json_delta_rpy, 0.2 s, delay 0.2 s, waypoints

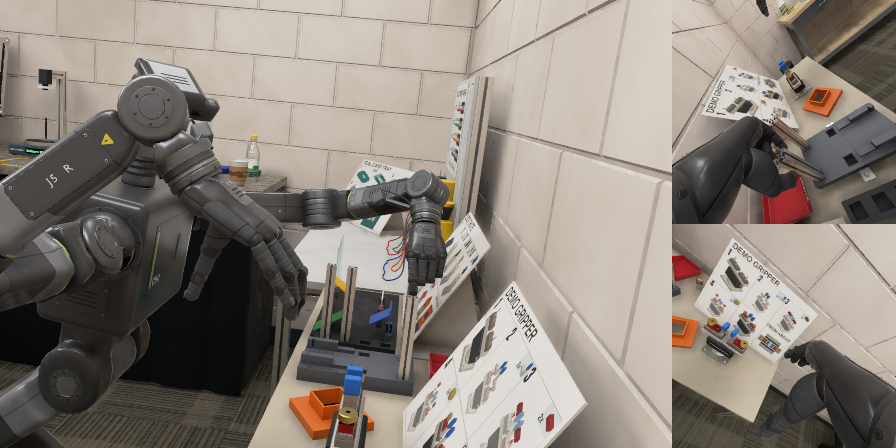R 362 -449 296, 0 0 -100, 100 0 0, 96, tips 15 -12 123, 21 106 124, 4 106 125, -13 107 122, -28 104 102. L 578 69 167, 0 -7 -100, -2 100 -7, 20, tips 15 -23 124, 15 -72 126, 6 -44 72, -10 -40 64, -22 -40 56. Base. Camera 511 -1090 524, -8 98 -20, 99 10 10

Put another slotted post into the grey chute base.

{"right": {"position": {"x": 0.0, "y": -0.5, "z": -0.3}, "rotation": {"roll": -0.1, "pitch": -0.1, "yaw": 0.0}}, "left": {"position": {"x": -0.7, "y": 0.3, "z": 10.9}, "thumb": {"thumb_x": 0.2, "thumb_y": 0.0, "thumb_z": 0.0}, "index": {"index_x": -0.1, "index_y": -0.6, "index_z": 0.0}, "middle": {"middle_x": 0.0, "middle_y": -0.2, "middle_z": 1.3}, "ring": {"ring_x": 0.0, "ring_y": -0.2, "ring_z": 1.6}, "little": {"little_x": 1.2, "little_y": 0.1, "little_z": 3.5}}, "base": {"forward": 0.2, "left": -0.4, "turn_left": 0.0}}
